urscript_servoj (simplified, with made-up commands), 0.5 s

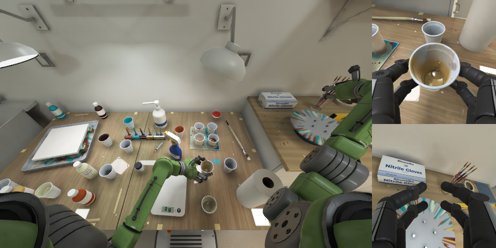R joints 50 37 61 25 46 -79 57, 625 -702 422, 79 -36 -50, -10 -88 47, 22, tips 18 -19 146, 18 19 146, -18 19 146, -18 -19 146. L joints -23 -54 73 78 67 -77 52, 371 -105 103, 20 -79 -58, -97 -25 0, 49, tips 18 33 146, 18 -32 147, -18 -30 146, -18 30 146. Torso joints 656. Base. Head 0 48. Camera 111 -2 752, 67 0 -74, 0 -100 0
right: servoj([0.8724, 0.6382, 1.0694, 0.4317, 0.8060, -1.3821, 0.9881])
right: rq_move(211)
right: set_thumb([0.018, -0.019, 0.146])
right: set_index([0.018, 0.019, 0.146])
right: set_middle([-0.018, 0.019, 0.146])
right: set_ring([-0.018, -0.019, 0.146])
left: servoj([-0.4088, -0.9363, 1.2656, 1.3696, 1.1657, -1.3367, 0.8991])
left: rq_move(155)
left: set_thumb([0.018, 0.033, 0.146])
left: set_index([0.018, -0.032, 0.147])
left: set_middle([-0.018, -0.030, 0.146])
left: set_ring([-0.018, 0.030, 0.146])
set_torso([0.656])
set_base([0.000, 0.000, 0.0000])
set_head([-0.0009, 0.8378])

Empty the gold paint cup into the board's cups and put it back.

right: rq_move(212)
right: set_thumb([0.018, -0.018, 0.146])
left: servoj([-0.4130, -0.8668, 1.1470, 1.2902, 1.1747, -1.2232, 0.7584])
left: rq_move(185)
left: set_thumb([0.018, 0.030, 0.146])
left: set_index([0.018, -0.027, 0.146])
left: set_middle([-0.018, -0.028, 0.146])
left: set_ring([-0.018, 0.028, 0.146])
set_base([0.000, 0.000, 0.0002])
